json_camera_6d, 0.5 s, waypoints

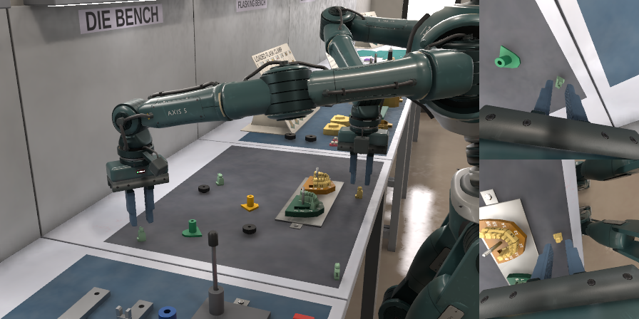R 288 46 1213, 1 95 33, 95 9 -31, 22. L -197 117 1020, 1 94 33, -90 15 -41, 22. Base. Camera 1355, -1 -95 -33
{"right": {"position": [0.288, 0.046, 1.213], "rotation": [0.320, -0.313, 0.894, 0.947, 0.093, -0.307], "gripper": 0.022}, "left": {"position": [-0.197, 0.117, 1.020], "rotation": [0.438, 0.290, -0.851, -0.899, 0.153, -0.411], "gripper": 0.022}, "base": [0.000, 0.000, 0.000]}

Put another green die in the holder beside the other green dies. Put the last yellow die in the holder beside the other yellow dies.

{"right": {"position": [0.288, 0.063, 1.218], "rotation": [0.321, -0.313, 0.894, 0.947, 0.093, -0.307], "gripper": 0.022}, "left": {"position": [-0.199, 0.134, 1.026], "rotation": [0.429, 0.290, -0.855, -0.903, 0.150, -0.402], "gripper": 0.022}, "base": [0.000, 0.000, 0.000]}
